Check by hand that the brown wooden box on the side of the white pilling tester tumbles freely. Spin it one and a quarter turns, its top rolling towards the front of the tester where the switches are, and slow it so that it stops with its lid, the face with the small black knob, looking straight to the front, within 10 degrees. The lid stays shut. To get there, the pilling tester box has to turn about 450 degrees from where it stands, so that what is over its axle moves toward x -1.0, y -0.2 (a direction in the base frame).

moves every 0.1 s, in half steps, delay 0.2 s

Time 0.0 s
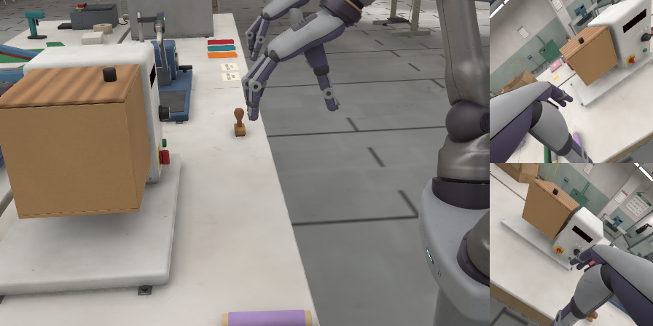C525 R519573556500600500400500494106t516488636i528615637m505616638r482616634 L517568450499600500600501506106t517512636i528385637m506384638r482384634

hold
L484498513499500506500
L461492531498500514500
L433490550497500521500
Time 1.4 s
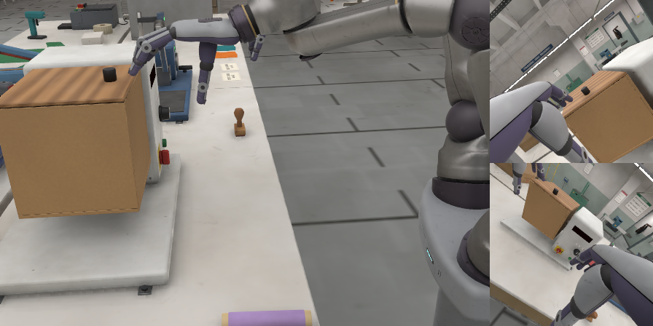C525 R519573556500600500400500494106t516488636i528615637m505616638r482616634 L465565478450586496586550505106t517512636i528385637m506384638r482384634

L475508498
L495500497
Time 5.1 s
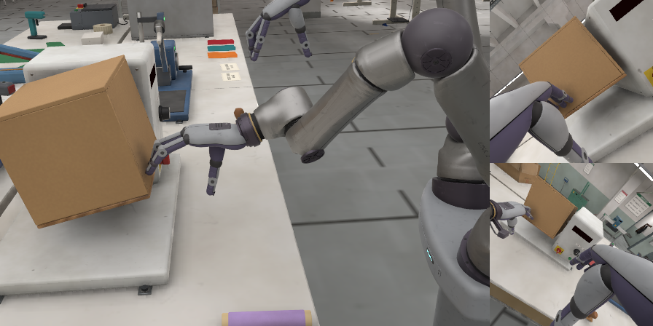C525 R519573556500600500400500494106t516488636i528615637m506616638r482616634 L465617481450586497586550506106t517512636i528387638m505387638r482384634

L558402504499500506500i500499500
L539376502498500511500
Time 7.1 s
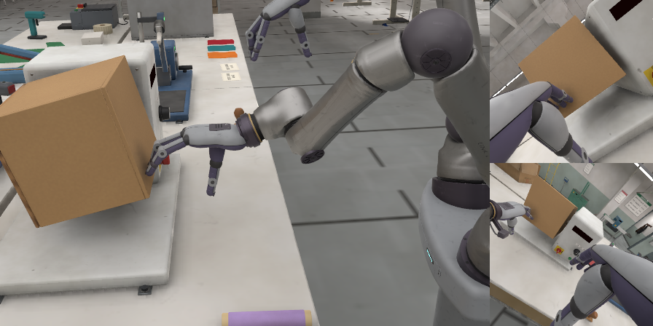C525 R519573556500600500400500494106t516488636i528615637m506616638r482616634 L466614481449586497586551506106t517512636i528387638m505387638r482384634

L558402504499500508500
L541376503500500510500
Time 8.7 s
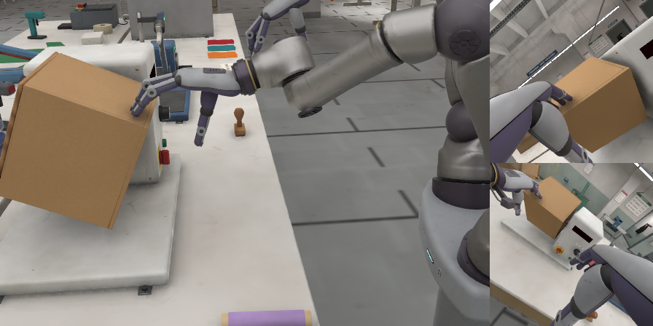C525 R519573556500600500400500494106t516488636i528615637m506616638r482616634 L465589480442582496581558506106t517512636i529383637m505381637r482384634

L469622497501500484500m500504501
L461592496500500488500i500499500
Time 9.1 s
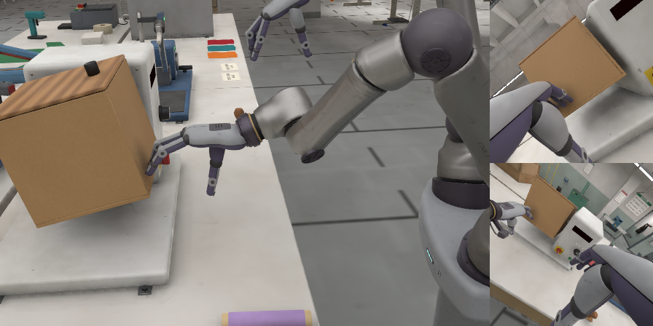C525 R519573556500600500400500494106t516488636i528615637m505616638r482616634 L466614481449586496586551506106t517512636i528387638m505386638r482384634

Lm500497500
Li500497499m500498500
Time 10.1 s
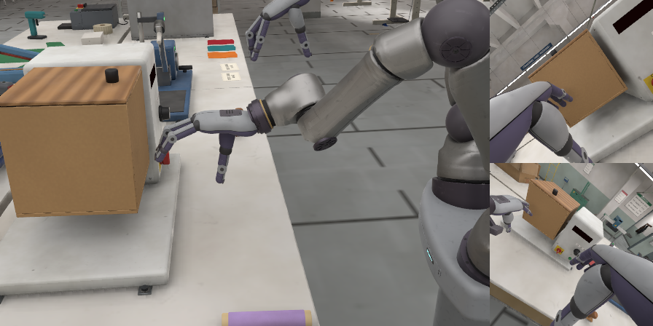C525 R519573556500600500400500494106t516488636i528615637m506616638r482616634 L472603481448585497585553506106t517512636i528385637m506384638r482384634

L442378496500500510500
L410414495499500508500
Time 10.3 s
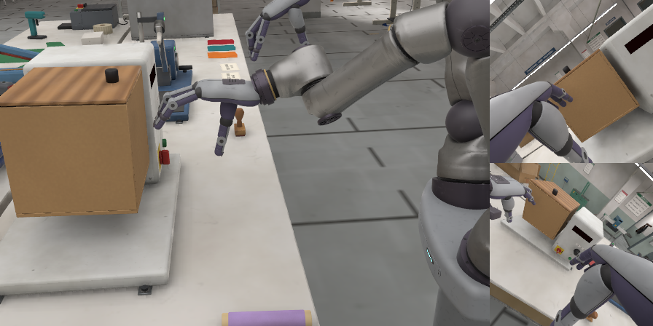C525 R519573556500600500400500494106t516488636i528615637m505616638r482616634 L472588481444582496582557505106t517512636i528385637m506384638r482384634

L397456493499500506500
L432512495498500502500
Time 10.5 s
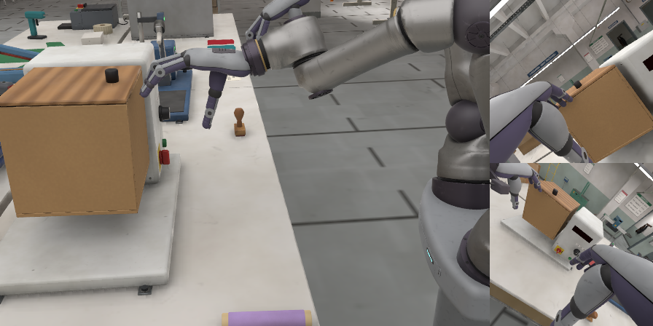C525 R519573556500600500400500494106t516488636i528615637m505616638r482616634 L466574480441581496580559505106t517512636i528385637m505384638r482384634

L489556498500500498500
L543584501501500494500
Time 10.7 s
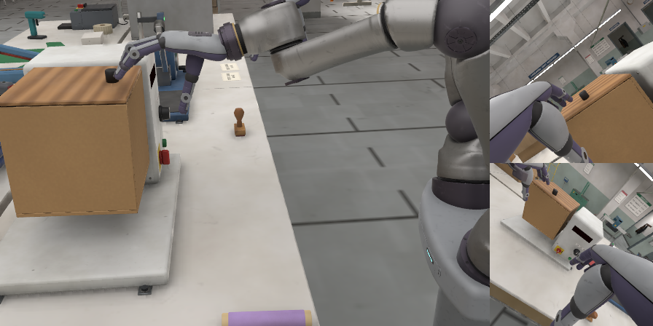C525 R519573556500600500400500494106t516488636i528615637m505616638r482616634 L455568480440580496580560505106t517512636i528385637m505384638r482384634

L574596504501500492500
L574620506500500488500m500506501
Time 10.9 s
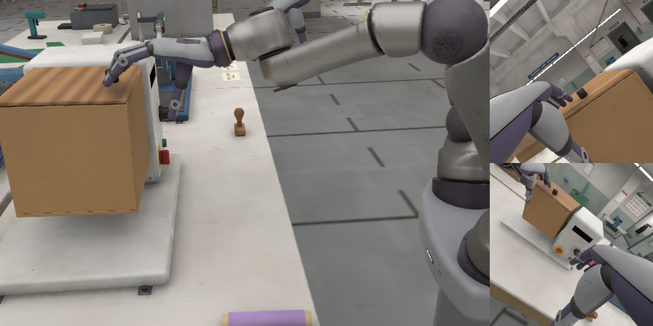C525 R519573556500600500400500494106t516488636i528615637m506616638r482616634 L453574480440580496580560505106t517512636i528385637m505384638r482384634

L553630503502500486500i499506502m500507501
L525634502501500484500i499505502m500507502
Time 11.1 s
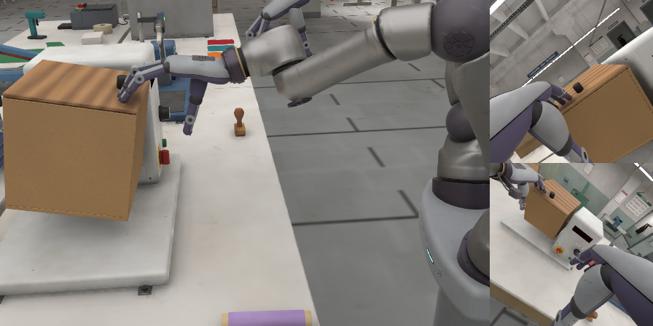C525 R519573556500600500400500494106t516488636i528615637m505616638r482616634 L461582480441581496581559505106t517512636i529381635m505379637r482383634

L500628500501500482500i500501501m500508502
L481608497501500484500i500499500m500506502
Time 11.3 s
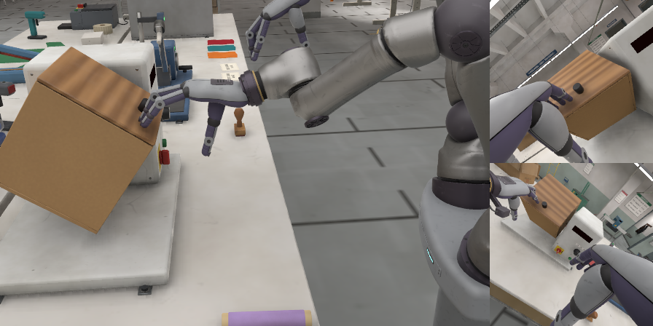C525 R519573556500600500400500494106t516488636i528615637m505616638r482616634 L466591480442582496581558505106t517513636i529384636m505379636r482384634

L473590496502500486500
L473566496m500499500
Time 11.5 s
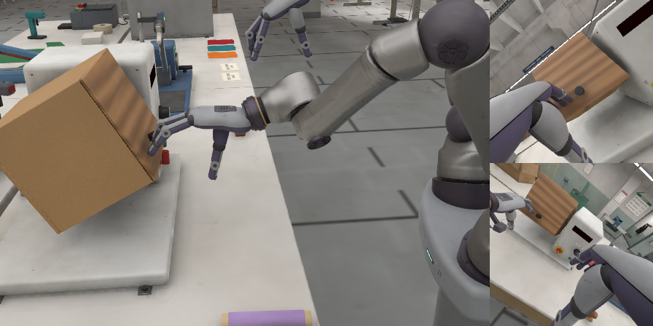C525 R519573556500600500400500494106t516488636i528615637m506616638r482616634 L468608481447585496584553506106t517512636i528387638m505386638r482384634

L481544497501500494500i500498499m500497499
L489524498m500496499
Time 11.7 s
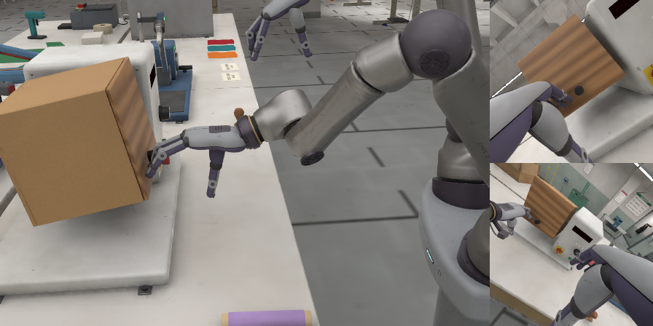C525 R519573556500600500400500494106t516488636i528615637m505616638r482616634 L466615480450586497586551506106t517512636i528386638m505388639r482384634

Li500496499
hold
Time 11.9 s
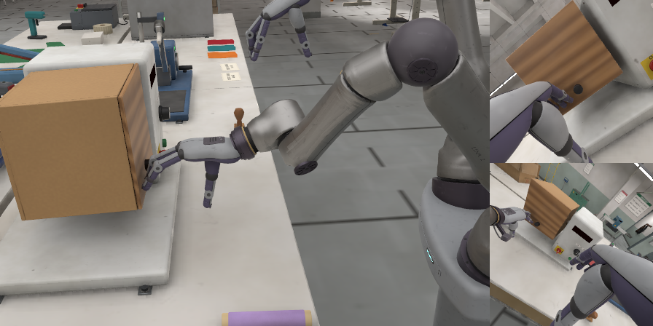C525 R519573556500600500400500494106t516488636i528615637m506616638r482616634 L464621480452587497587549506106t517512636i528387638m506387639r482384634

Li500496499
L500500500m500498500
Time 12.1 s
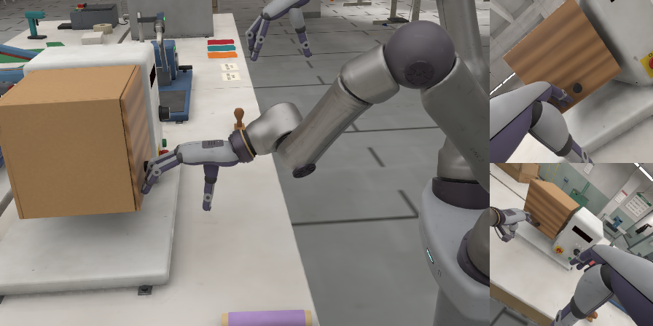C525 R519573556500600500400500494106t516488636i528615637m506616638r482616634 L464623480452588497588548506106t517512636i528387638m506386638r482384634

L520490501499500496500i500495498
L547472502m500498500
L574442506499500496500i500501500m500499500
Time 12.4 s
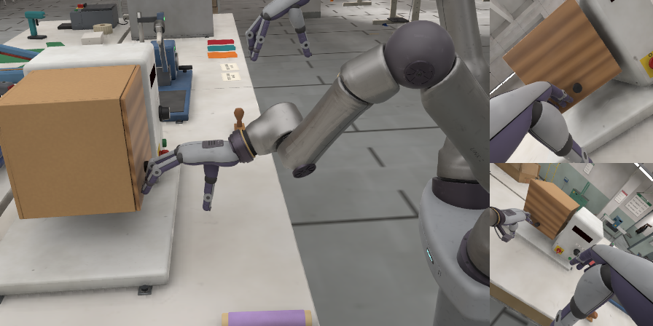C525 R519573556500600500400500494106t516488636i528615637m505616638r482616634 L464623480452588497588548506106t517512636i528387638m505385638r482384634

L590418507499500494500m500501500
L592404507501500494500i500502501m500501500
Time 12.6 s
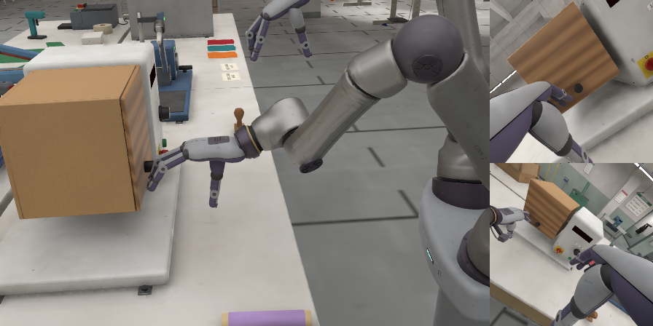C525 R519573556500600500400500494106t516488636i528615637m505616638r482616634 L469620480453588497588547506106t517512636i529383636m505384638r482384634

L588400505
L570410504499500496500
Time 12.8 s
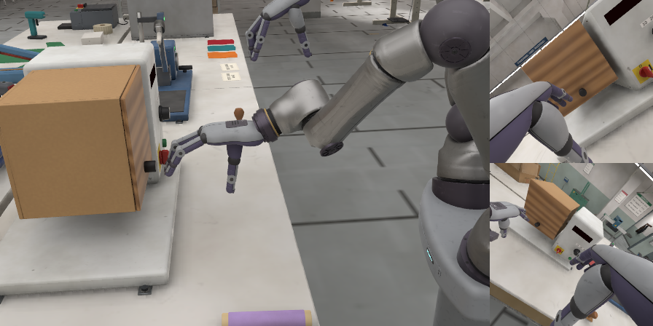C525 R519573556500600500400500494106t516488636i528615637m506616638r482616634 L478611481455589497589545506106t517512636i528384637m506384638r482384634

L549432504499500496500
L523464502
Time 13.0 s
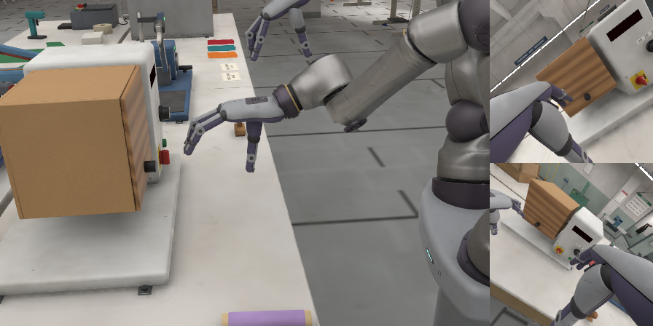C525 R519573556500600500400500494106t516488636i528615637m505616638r482616634 L488601482456590498590544506106t517512636i528385637m506384638r482384634

L506488501500500498500
hold
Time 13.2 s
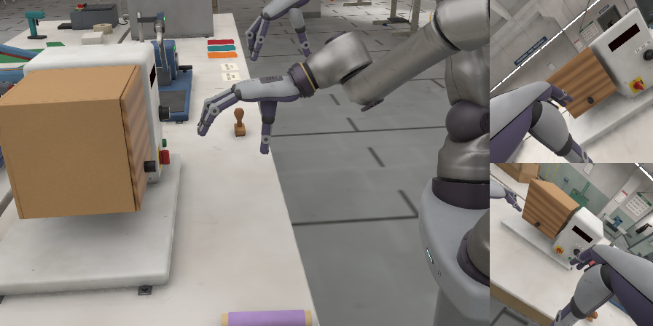C525 R519573556500600500400500494106t516488636i528615637m506616638r482616634 L493594482457590497590543506106t517512636i528385637m505384638r482384634

hold
hold
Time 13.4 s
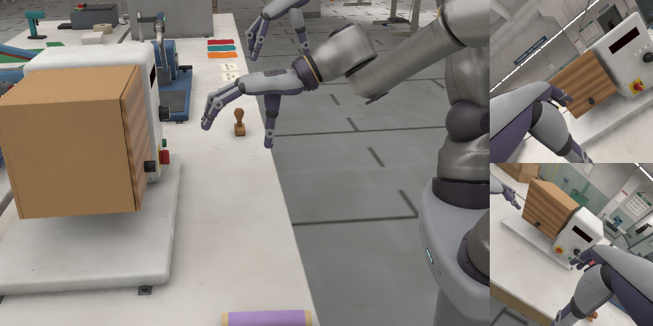C525 R519573556500600500400500494106t516488636i528615637m505616638r482616634 L495591482458591497590542506106t517512636i528385637m505384638r482384634

L500500500
hold
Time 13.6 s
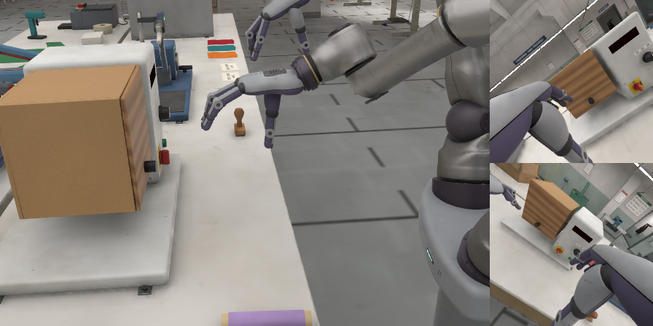C525 R519573556500600500400500494106t516488636i528615637m505616638r482616634 L495591482458591497591542506106t517512636i528385637m505384638r482384634

hold
hold
